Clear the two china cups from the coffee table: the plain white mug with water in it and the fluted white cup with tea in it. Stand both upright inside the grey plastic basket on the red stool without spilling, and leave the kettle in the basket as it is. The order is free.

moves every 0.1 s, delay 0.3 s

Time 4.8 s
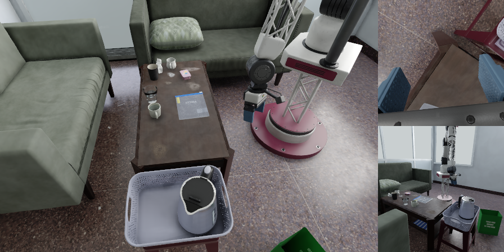C548 R567659408503596474438482424094e612468465

hold
R499501503500501500500
R497501507500502499500
R492503515500504498500
R487505524500506498500
R482507534500508498500
R478507542500511498500
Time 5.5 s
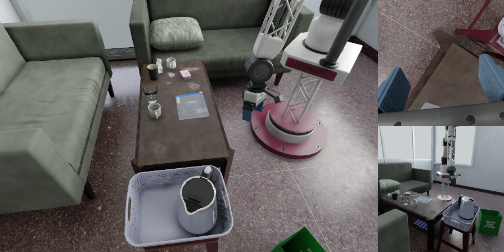C548 R566659410504596474437482424094e611468466

R476509546499513497500
R475510548499513497500
R474509548499513497500
R474508548499513498500
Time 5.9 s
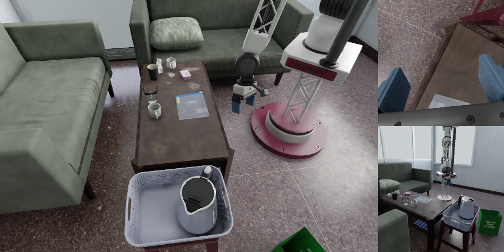C548 R558662426503596473426484435094e605469473

R474509548499513498500
R474510548500513498500
R474510548500513497500
R475509548499514497500
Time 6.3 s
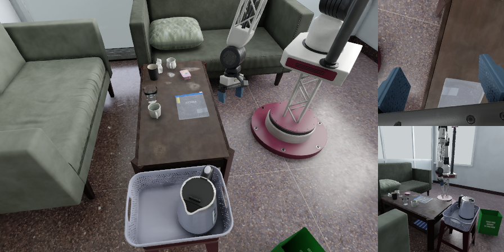C548 R547666447502595470414486451094e597472486

R474509548499514498500
R474509548500513498500
R475509548500513498500
R475509548499513498500
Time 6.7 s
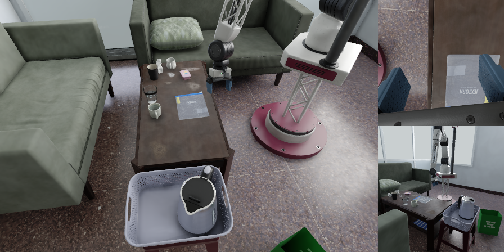C548 R536670467500595469405490469094e588475499

R474509548499513499500
R474510549500513499500
R474509549500513498500
R474509548500513498500
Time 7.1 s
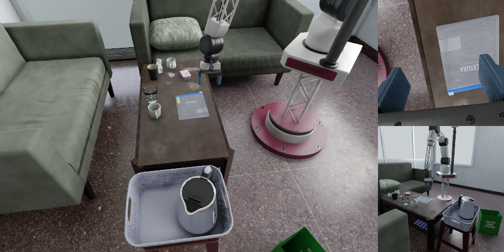C548 R525674488497595468401493488094e580479512

R474509548500512499500
R474509548500512499500
R474509548500512499500
R474510548500512499500
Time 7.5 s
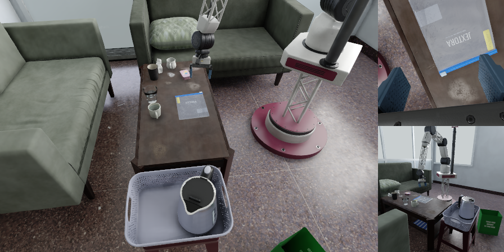C548 R515677506494595468400495505094e572483526

R474509549500512499500
R474509549500512499500
R475509548500511499500
R474509548500511499500
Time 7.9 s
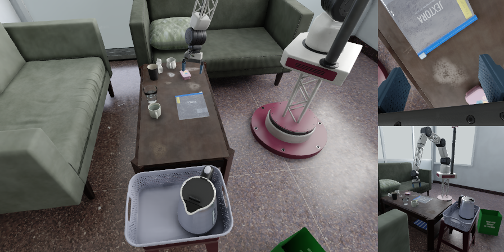C548 R502682530489594469403497525094e565488540

R474510548500511499500
R473509549500511500500
R474509549500510500500
R474509549500510500500
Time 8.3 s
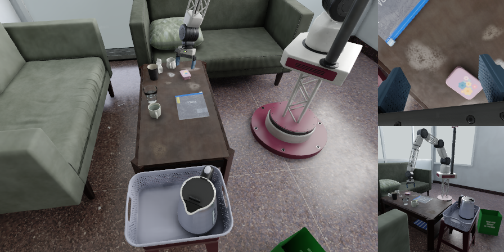C548 R491686551486595470409499541094e560494554

R475510548501510499500
R474509548501510499500
R475509548500510500500
R475508547500509500500
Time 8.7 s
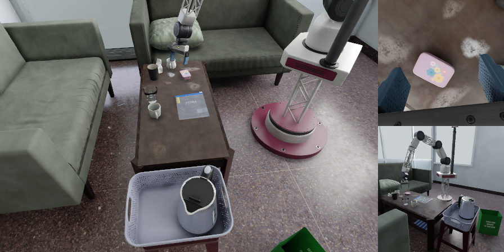C548 R481689569483594472415500553094e555501567

R478508541501508500500
R482507533501507500500
R487504524501505500500
R493503516
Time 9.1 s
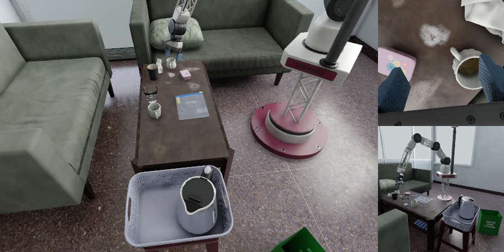C548 R469694592480595475424501565094e552508579

R495501509501501500500
hold
hold
hold
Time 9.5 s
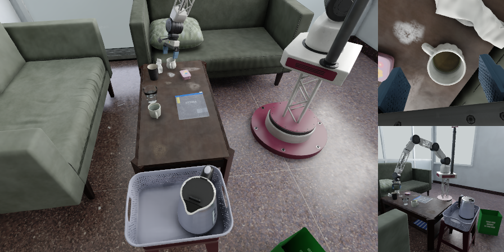C548 R464695601479595478428500570094e550513585

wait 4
R500503500
R501508500
R501516500500499500500
R501522501500498500500
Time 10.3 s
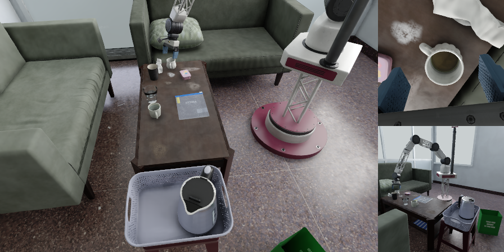C548 R464696601479595478429500570094e550513585

R501527501500498500500
R500528501500498500500
R501526501500498500500
R501520501
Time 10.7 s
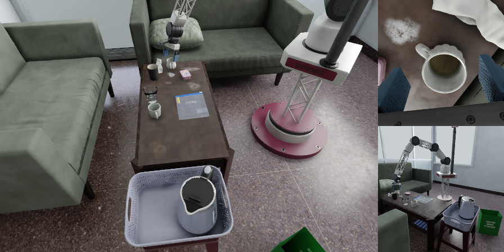C548 R464703602479595478427500569094e548518586

R501513500500499500500
R500507500500499500460
R499503501500500500460
R500502500500500500460
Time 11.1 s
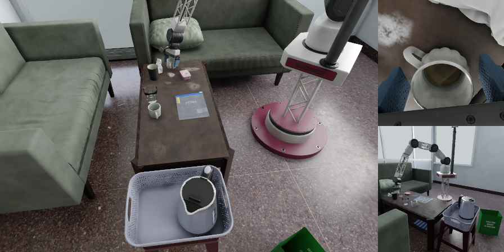C548 R465713602480595477426500567094e545527588

hold
hold
R500500500500500500460
R500500500500500500460
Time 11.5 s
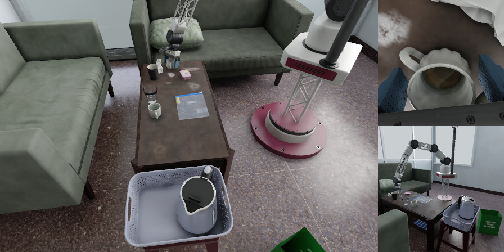C548 R465715602480595477425500566090e544529588

R500500500500500500490
R500500500500500500490
R500500500500500500490
hold
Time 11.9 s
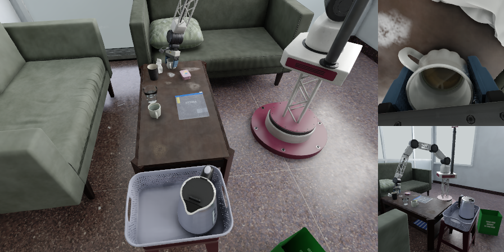C548 R465715602480595477425500566067e544529588

hold
hold
hold
hold
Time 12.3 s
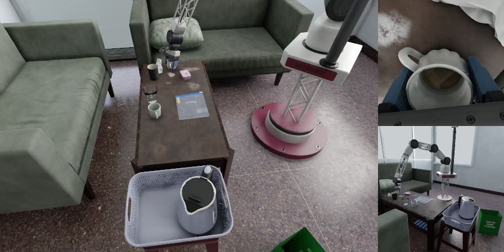C548 R465715602480595477425501566067e544529588

R500496500
R500491500
R499484499
R500480496
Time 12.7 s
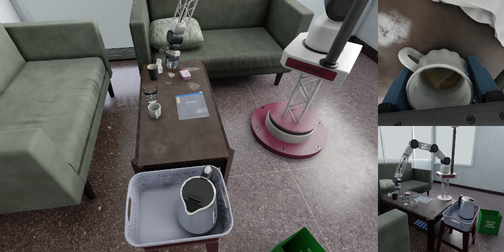C548 R465715602480595477425501566067e544529588

R500478491
R501480485500499500500
R500481479
R501482472500499500500
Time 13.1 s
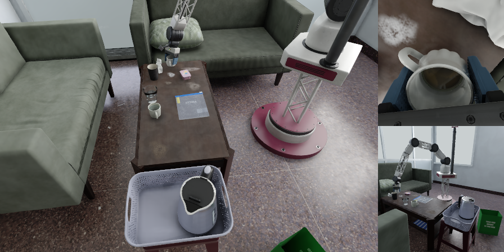C548 R465708601480595477425500566067e546524587

R500482463e499480476
R500482455500499500500
R501485449
R501485446500499500500
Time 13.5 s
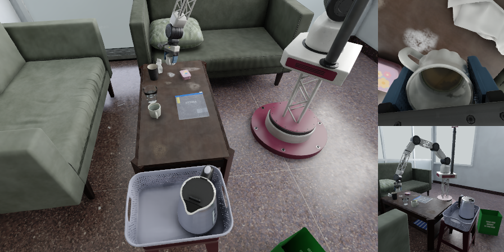C548 R465699590480595477424500565067e547516580

R501487444500498500500
R501489443
R501490443499498500500
R501491443
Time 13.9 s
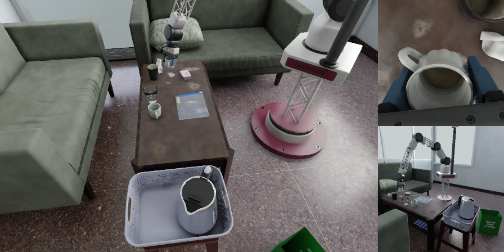C548 R465693568480595477423500564067e547508567

R501492443500498500500
R501492443500498500500
R501493443500498500500
R501494443500498500500
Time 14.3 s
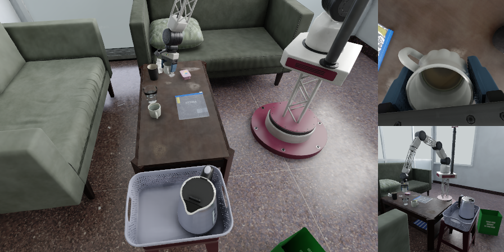C548 R466689544481595476422500562067e548503551

R500495443
R500495443499498500500
R501495443
R501495443500498500500
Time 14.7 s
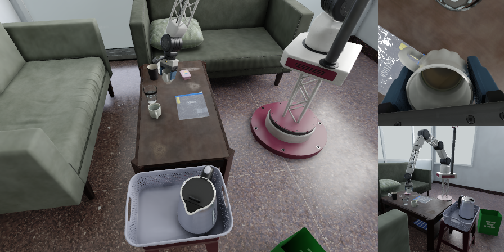C548 R466687522481595476420500560067e548501534

R501496443500498500500
R501496443
R500495443500498500500
R500495443
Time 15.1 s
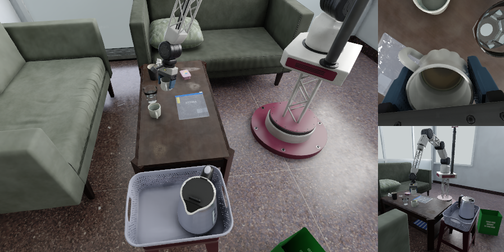C548 R466685495482595476419500558067e549499519

R501496443
R501495443499499500500
R501495443
R500495443500498500500
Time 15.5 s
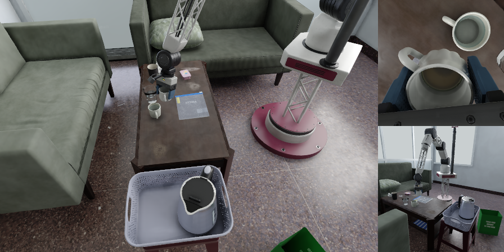C548 R467683470483595475417500556067e551500503

R501496443
R501496442
R501496442
R501496443
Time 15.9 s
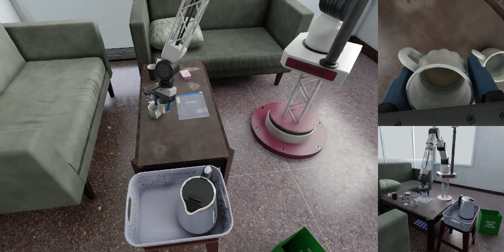C548 R467681446484595475416500555067e553501488

R501495443
R501497443500499500500
R500497443
R501498443
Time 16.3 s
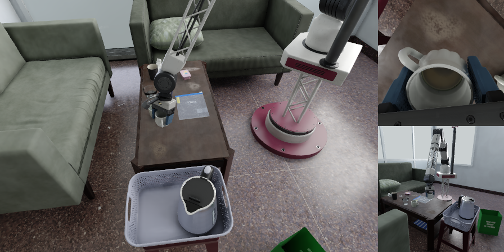C548 R468680421484595475416500555067e556503474

R501497443
R501498443
R500499443499501500500
R500499443
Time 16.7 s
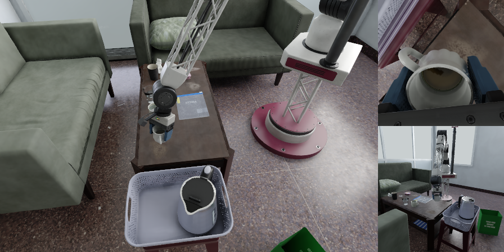C548 R468678396484595475416500554067e560508461

R501501444
R501502447
R501503453500501501500
R501505459
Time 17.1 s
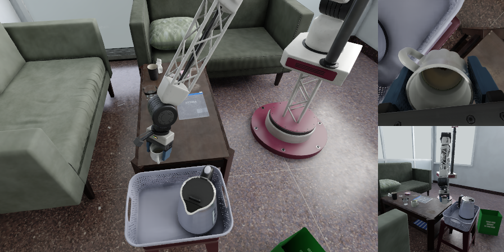C548 R468678372484595475416500555067e563515448

R500506466
R500507472499501500500
R500508479
R500509485
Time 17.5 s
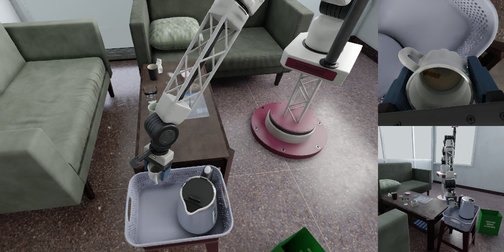C548 R468680352483595475417500555067e565524437

R500507490
R500506495500501500500
hold
R501501500
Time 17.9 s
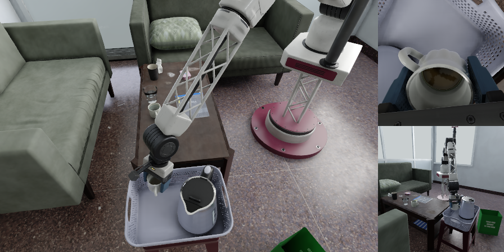C548 R468684344483595475417500556067e566531432

hold
hold
hold
hold
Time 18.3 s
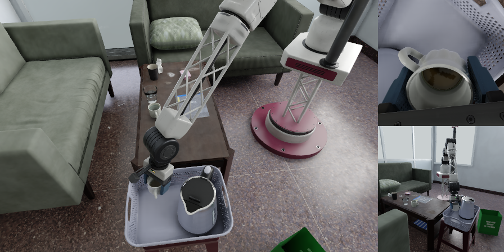C548 R468685343483595475418500557067e566533431

R500499501
hold
hold
hold
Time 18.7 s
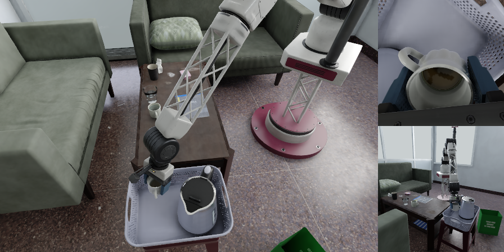C548 R468685343483595475418500557067e566533431

R500503500
R499506500
R500513500
R500519500
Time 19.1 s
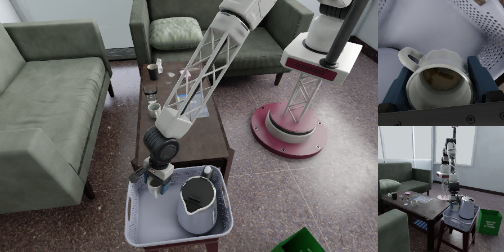C548 R468685343483595475418500557067e566533431

R500527500
R499532500500499500500
R500536500
R500538500
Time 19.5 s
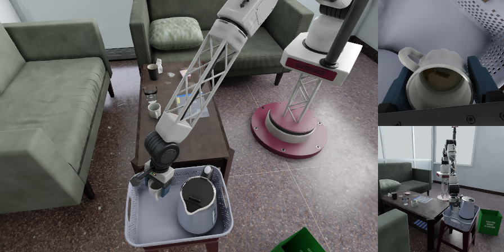C548 R468692343483595475418500557067e565537431

R500532500
R501526500
R500516500
R501511500
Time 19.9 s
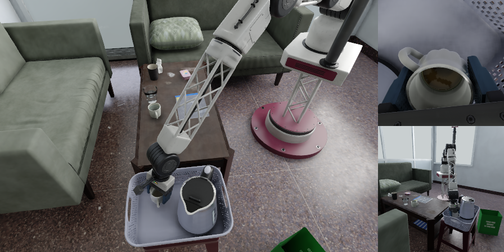C548 R468707343483595475417500556067e562548429

R500505500
hold
hold
hold
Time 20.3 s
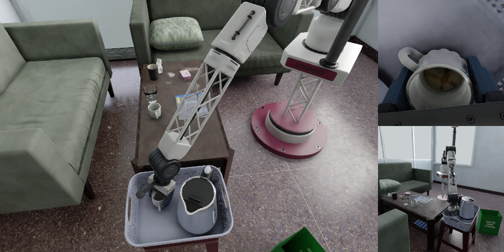C548 R468714343483595475417500556067e561555428

R500500500500500500521
hold
hold
hold
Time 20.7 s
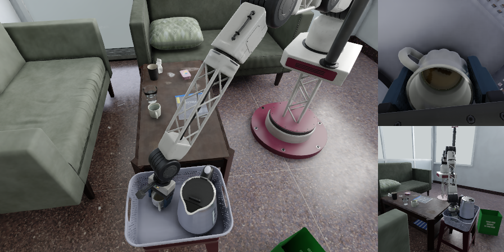C548 R468714343483595475417500556067e561555428

hold
hold
hold
hold
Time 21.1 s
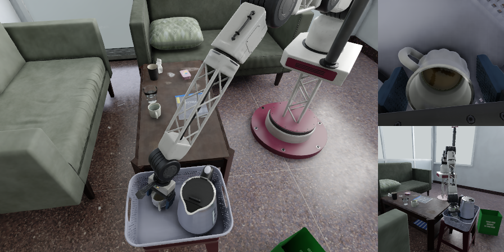C548 R468714343483595475417500556088e561556428

R500495500
R500488500
R500476500
R500467502500500500506
R498459508500499501500
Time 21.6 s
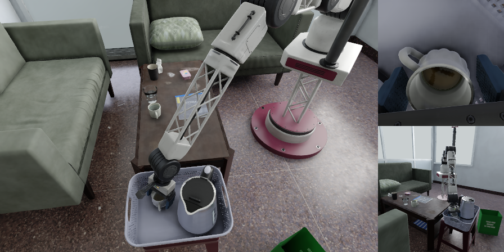C548 R468713343483595475417500556088e561555428

R497457516500498500500
R496461527500496500500
R495467537500495500500
R493475546500496500500
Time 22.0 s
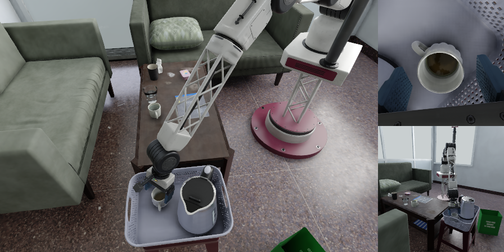C548 R468700345482595474417500556088e563544430

R492482551500496500500
R491489555500496500500
R492494556500496500500e488478529
R492499557500497500500
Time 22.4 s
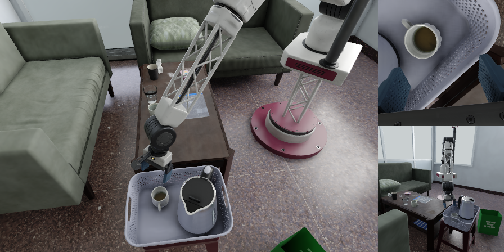C548 R466685359484595473414500551094e562527440

R492502557500497500500
R491502556500497500500
R491504556500497500500
R491504556500497500500
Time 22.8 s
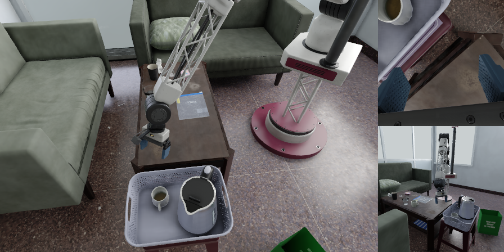C548 R463682380485595472411499546094e557518453

R492505557500497500500
R492504557500497500500
R492505556500497500500
R491505556500497500500
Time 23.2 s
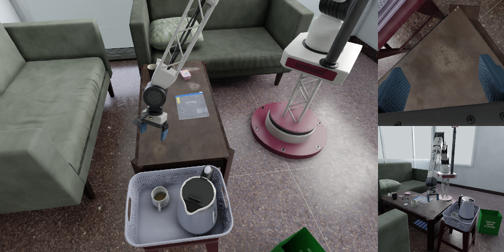C548 R459683404486595471409499542094e552514466

R491504556500498500500
R492506557500498500500
R492507556500497500500
R492508555
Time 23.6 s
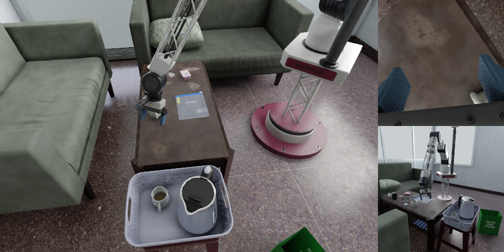C548 R455686432487594470407499537094e548512481

R492509552499498500500
R493509545499498500500
R495510535500498500500
R497510522
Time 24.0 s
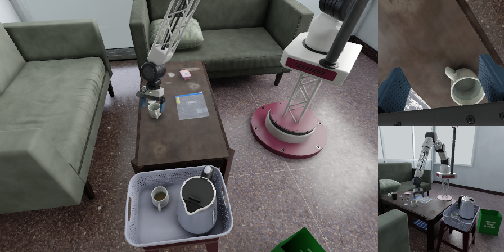C548 R451689456488594469406500534094e543513495

R498508512500499500500
R499504504
hold
R500500500
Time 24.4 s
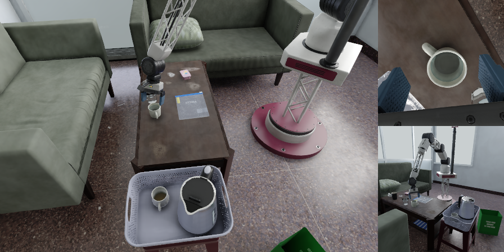C548 R449693471489594468405500532094e540516505

hold
R500501500
R500504500
R500508500
R500516500
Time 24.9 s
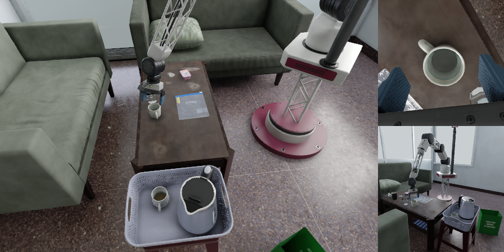C548 R449694472489594468405500531094e540516506

R500523500
R500528500
R500529500
R501527500
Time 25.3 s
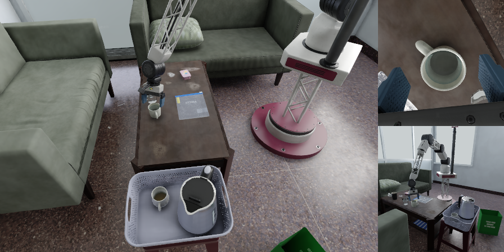C548 R449699472489594468405500531094e538519505

R500521500
R500514500
R500507500500501500460
R499502500500501500460
